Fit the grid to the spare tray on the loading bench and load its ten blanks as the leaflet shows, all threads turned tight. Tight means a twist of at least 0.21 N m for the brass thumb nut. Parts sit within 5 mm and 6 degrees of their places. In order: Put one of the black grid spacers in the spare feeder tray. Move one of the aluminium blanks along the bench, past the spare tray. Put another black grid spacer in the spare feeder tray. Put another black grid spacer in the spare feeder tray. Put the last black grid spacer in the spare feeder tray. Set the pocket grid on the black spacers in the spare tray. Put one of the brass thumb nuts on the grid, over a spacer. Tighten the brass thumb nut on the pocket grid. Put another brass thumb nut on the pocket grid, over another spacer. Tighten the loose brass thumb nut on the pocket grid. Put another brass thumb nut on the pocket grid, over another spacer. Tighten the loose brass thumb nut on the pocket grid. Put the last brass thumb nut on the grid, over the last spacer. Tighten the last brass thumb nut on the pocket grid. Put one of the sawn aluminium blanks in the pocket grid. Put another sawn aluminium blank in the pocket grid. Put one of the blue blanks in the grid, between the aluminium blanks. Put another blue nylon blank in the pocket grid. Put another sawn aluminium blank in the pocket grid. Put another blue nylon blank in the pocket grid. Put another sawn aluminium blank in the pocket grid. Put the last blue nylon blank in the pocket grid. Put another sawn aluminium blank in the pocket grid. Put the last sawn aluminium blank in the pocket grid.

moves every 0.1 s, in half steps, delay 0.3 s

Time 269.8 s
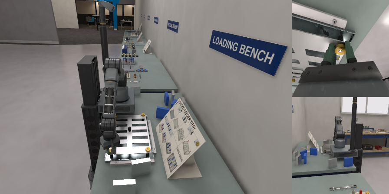C528 R453681419500600500415500447029e451573480

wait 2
R500500500500454500500
R500498500500406500500
R500498500500386500500
R500500500500386500500
R500500500500386500500
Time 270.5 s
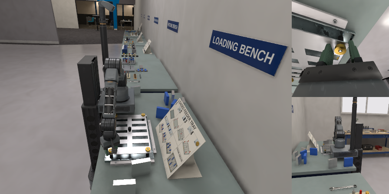C528 R453681419500600500422500437043e451573480

R500500500500384500500
R500500500500384500500
R500500500500384500500
R500500500500386500500
R500500500500386500500
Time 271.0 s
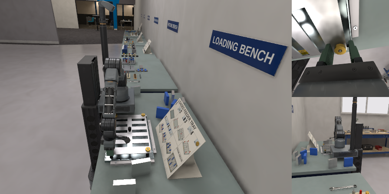C528 R453681419500600500516500401043e451572480

R500500500500386500500
R500500500500386500500
R500500500500386500500
R500500500500386500500
R500500500500384500500
